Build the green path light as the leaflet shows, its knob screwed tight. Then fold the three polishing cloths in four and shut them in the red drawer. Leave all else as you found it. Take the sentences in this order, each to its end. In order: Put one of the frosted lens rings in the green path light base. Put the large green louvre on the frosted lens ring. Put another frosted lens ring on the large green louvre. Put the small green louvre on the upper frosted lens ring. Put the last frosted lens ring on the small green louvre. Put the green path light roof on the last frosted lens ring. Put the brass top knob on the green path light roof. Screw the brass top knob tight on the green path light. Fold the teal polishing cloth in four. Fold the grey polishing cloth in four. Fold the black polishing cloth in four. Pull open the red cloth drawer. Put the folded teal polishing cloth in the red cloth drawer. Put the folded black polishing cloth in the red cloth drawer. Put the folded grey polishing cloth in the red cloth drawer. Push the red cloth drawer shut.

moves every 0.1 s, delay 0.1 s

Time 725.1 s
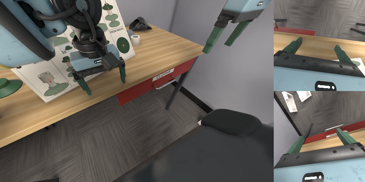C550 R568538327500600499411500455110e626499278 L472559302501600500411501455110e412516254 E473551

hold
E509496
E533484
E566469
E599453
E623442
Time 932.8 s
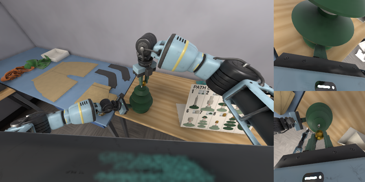C548 R507592343500600500584500554027e573548304 L492651342575557535542500409000e392593281 E503549

hold
hold
hold
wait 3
L500502500
L500505500
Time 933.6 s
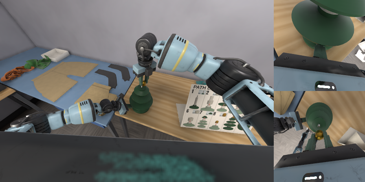C548 R507592343500600500584500554027e573548304 L492651342575557534542500409000e392593281 E503549

L500507500
L500508500
L500509500
hold
L500508500499500502500
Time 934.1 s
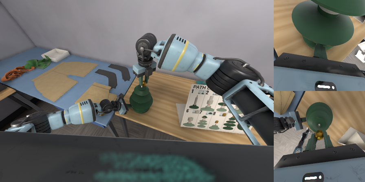C548 R507592343500600500584500554027e573548304 L492652343575556535542500409000e392593281 E503549

hold
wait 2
L500507500
hold
hold
R498502505
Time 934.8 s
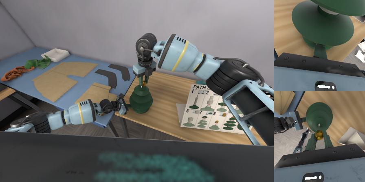C548 R507592343500600500584500554027e573548304 L492651342575556535542500409000e392593281 E503549

R497505509
R496507510
R496507510 L500508500
R497508506
R499508503
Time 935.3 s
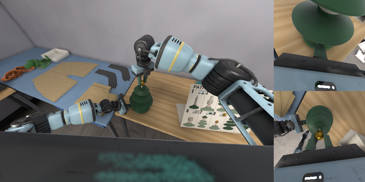C548 R505596347500600500584500554027e569549304 L492652342575556535542500409000e392593281 E503549

hold
R501501501
hold
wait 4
R500500502
hold
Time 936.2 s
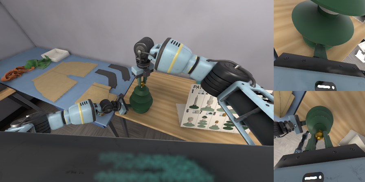C548 R505597347500600500584500554027e569550304 L492651342575556535542500409000e392593281 E503549

R500500502
hold
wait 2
R500501500
R501502500
hold
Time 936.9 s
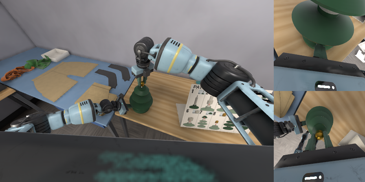C548 R505597347500600500584500554027e569550304 L492652342575556535542500409000e392593281 E503549

R500502501
hold
R500501501
R501501501
hold
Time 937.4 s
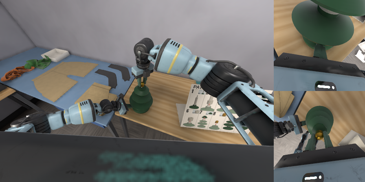C548 R505598347500600500584500554027e570550304 L492651342575556535542500409000e392593281 E503549

R500502501
hold
R500502501
R500500501
hold
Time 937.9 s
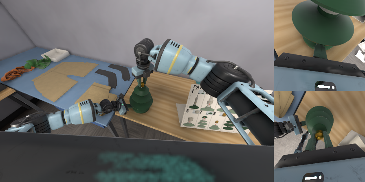C548 R505598347500600500584500554027e569550304 L492651342575556535542500409000e392593281 E503549

hold
hold
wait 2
R501500501500495500500
R501501501500480500500
R500502500500467500500
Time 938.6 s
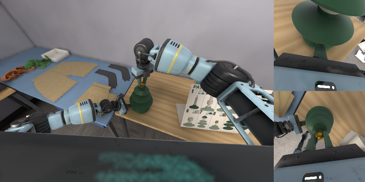C548 R505598347500600500580500560027e570550304 L492651342575556535542500409000e392593281 E503549

R500503500500461499500
R500503500499460499500
R500503500499460500500
R500501500499460500500
R501501500500460500500
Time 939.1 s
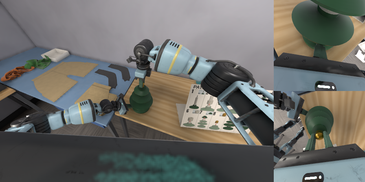C548 R505599347500600500520500598027e570549304 L492651342575556535542500409000e392593281 E503549

R500501500500460500500
R500502500499460499500
R500503500499459499500
R500503500499459500500
R501503500500460500500
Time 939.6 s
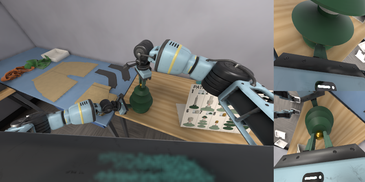C548 R505600347500600500446500584027e570549304 L492651342575556535542500409000e392593281 E503549

R501502500499460500500
R500502500499460499500
R500502500500459499500
R501502500500459500500
R501502501500459500504
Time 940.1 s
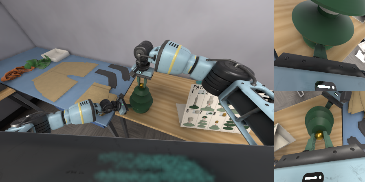C548 R505601347500600500403500525028e570548304 L492652342575556535542500409000e392593281 E503549

R501502501500459499500
R501502501500459500500
R500502501500459500500
R500502501500469500500
R500501501500484499500
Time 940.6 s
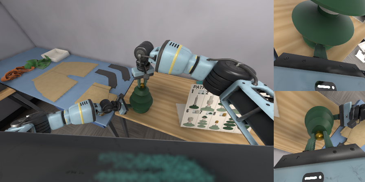C548 R505601347499600501412500453028e570548304 L492652342575556535542500409000e392593281 E503549

R500501501
hold
hold
R500501501500509500500
R500502501500525500500
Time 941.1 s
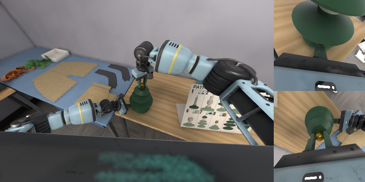C548 R505601347500600500413500450028e570548304 L492651342575556535542500409000e392593281 E503549

R500502501500536500500
R500503501500539500500
R500503501500540501500
R500503501500540501500
R501503501500540500500
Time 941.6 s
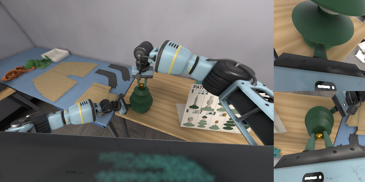C548 R505601347500600501402500519028e570548304 L492652342575556535542500409000e392593281 E503549

R501503501500540500500
R501503501500540501500
R501503501500541501500
R502503501499541501500
R502503501499540500500
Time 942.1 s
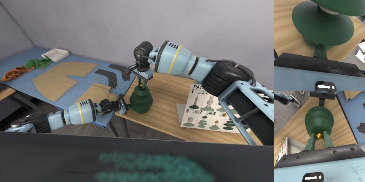C548 R505601347500600500441500581028e570549304 L492651342575556535542500409000e392593281 E503549

R502503501500540500500
R502503500500541500500
R502503500500541500500
R502503500500540500500
R502503500500540500500
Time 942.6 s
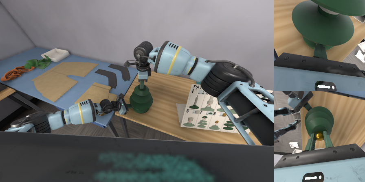C548 R505601347500600501512499599028e569550304 L492651342575556535542500409000e392593281 E503549

R502503500499540500500
R502503499499540500500
R502503499500540500500
R502503499500540500500
R502503499499541500500
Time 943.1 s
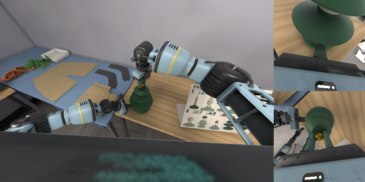C548 R505601347500600501576500565028e569551304 L492651342575556535542500409000e392593281 E503549

R502503498499541500500
R502503498499540500500
R501503498499540500500
R501503498499540500500
R501503498499540500500
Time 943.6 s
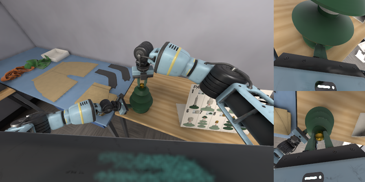C548 R505601347500600501600500495028e569552304 L492651342575556535542500409000e392593281 E503549

R501503498499540500500
R500503498499540501500
R500503498499540501500
R500503498499540501500
R500503499499540500500
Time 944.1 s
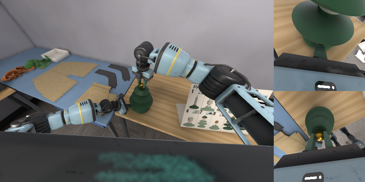C548 R505601347500600501569501428028e569553304 L492651342575556535542500409000e392593281 E503549

R500503499499540500500
R500504499499540501500
R500503499499540501500
R500503499500540501500
R500503499500531500500
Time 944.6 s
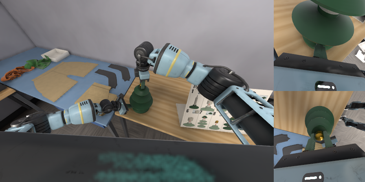C548 R505601347500600501502501400028e569555304 L492651342575556535542500409000e392593281 E503549

R500503500499515500500
hold
hold
R500501501500500500510
R500501501500500500509
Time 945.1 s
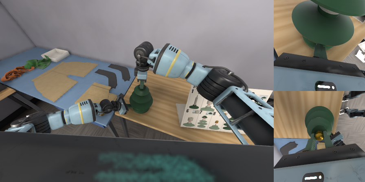C548 R505601347500600501489501401030e569555304 L492651342575556535542500409000e392593281 E503549

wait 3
R500500500
hold
hold
L500509500
hold
hold
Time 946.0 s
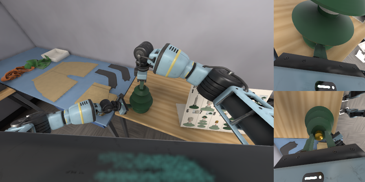C548 R505601347500600501489501401036e569555304 L492652342575556535542500409000e392593281 E503549

hold
hold
R500502501
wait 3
R500501501499500500497
hold
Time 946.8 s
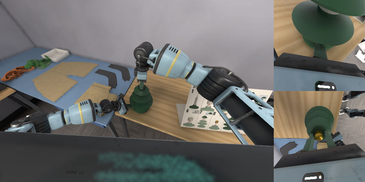C548 R505602347500600500489500401033e568556304 L492652342575556535542500409000e392593281 E503549

R500501501500500500497
hold
R501501501500500500497
L500508500
R500501500500500500497
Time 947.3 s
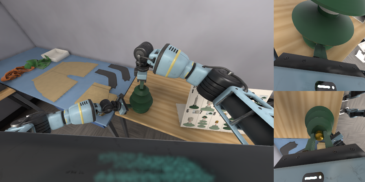C548 R505602347500600501489501401028e569556304 L492651342575556535542500409000e392593281 E503549

hold
R500500501499500500497
R500500501499500500497
hold
R500500501500500500497
hold
R500500501500500500497
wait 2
R500500501500500500515
hold
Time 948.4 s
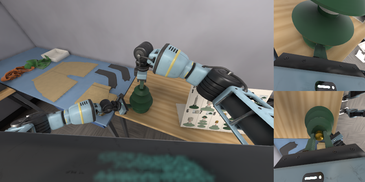C548 R505601347500600500489500401032e568555304 L492651342575556535542500409000e392593281 E503549

hold
hold
L500509500
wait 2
R501502501500489500500
R501501501500469500500
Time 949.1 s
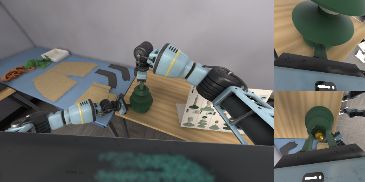C548 R505602347500600500495500400043e568555304 L492652342575556535542500409000e392593281 E503549

R500500502500455500500
R500500502500451500500 L500508500
R500501502500451499500
R500500501500451499500
R500500501499451500500
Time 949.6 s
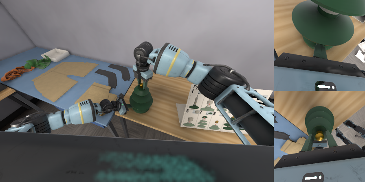C548 R505602347501600501575500433043e569553304 L492651342575556535542500409000e392593281 E503549

R501501501499450500500
R501501501500450500500
R500500501500451500500
R500500502500451500500
R500501502500450500500
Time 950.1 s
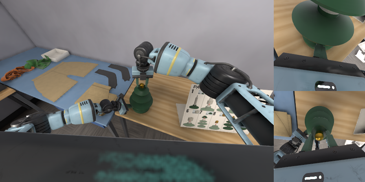C548 R505601347500600500598500521043e569551304 L492652342575556535542500409000e392593281 E503549

R501501501500450500500
R501501500500451500500
R500501501500451499500
R500500501500451499500
R500500501500451500500
